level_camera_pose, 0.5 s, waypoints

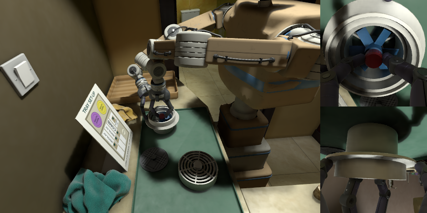R -65 525 663, 43 60 -67, 84 1 55, 122, tips 0 -69 146, 0 70 146. L -44 518 624, 0 100 0, 97 0 -25, 21, tips 0 19 145, 0 -18 146. Base. Camera 597, -6 60 80, 100 10 0
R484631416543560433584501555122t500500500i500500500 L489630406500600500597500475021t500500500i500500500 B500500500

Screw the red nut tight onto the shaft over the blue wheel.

R484632416544560433584500555120i500499501 L489629405500600500521500402006t500485494i500522490
